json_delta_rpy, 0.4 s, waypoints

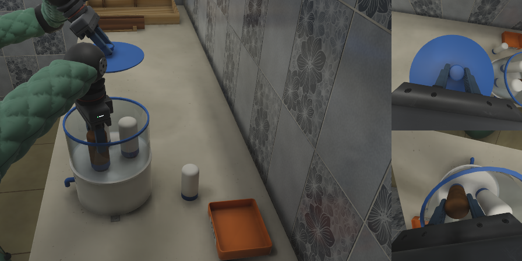R 666 -225 208, 0 0 -100, -31 95 0, 47. L 723 98 309, 57 -12 -81, -22 -98 0, 33. Base. Camera 701 -983 769, 22 78 -58, 97 -25 3

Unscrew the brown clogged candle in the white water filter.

{"right": {"position": {"x": 0.8, "y": -1.5, "z": 3.5}, "rotation": {"roll": 0.0, "pitch": 0.0, "yaw": 6.6}, "grip": 0.56}, "left": {"position": {"x": 0.1, "y": -0.3, "z": 0.4}, "grip": 0.00}, "base": {"forward": 0.1, "left": 0.0, "turn_left": 0.0}}
